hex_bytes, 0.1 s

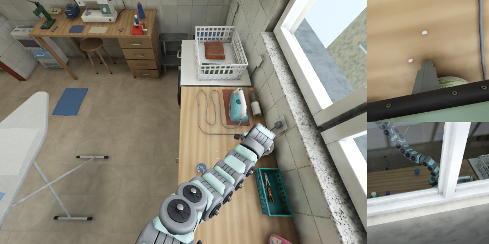R 360 876 257, 0 100 0, 1 0 100, 0. Base. Camera 889, 0 89 46, 100 0 0

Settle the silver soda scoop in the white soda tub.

80780778B8057F3800FC7800800800
